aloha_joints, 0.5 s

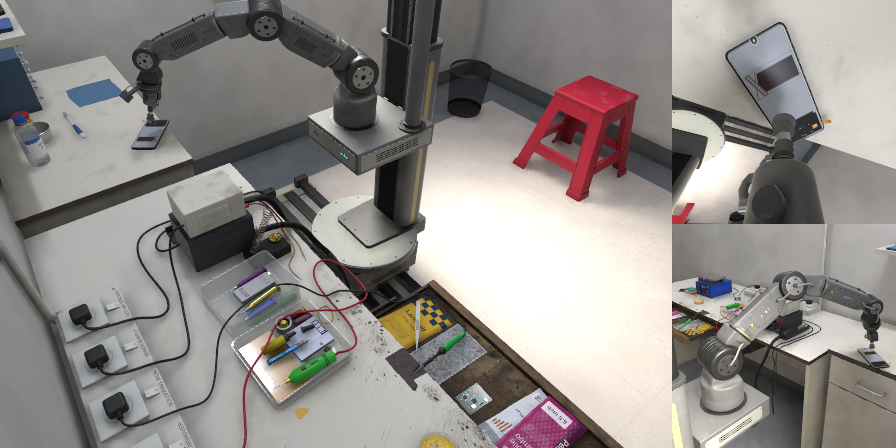R joints 11 47 -22 68 20 55 -76, 646 -256 98, 20 -9 -98, 65 -73 20, 40. Torso joints 363. Base. Camera 933 1158 863, -42 -61 -67, -82 57 -1
[0.196, 0.827, -0.381, 1.184, 0.346, 0.967, -1.334, 1.00, 0.363, 0.000, 0.000, 0.000]

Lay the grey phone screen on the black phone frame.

[0.145, 0.441, -0.333, 1.778, 0.397, 0.368, -1.470, 1.00, 0.363, 0.000, 0.000, 0.000]
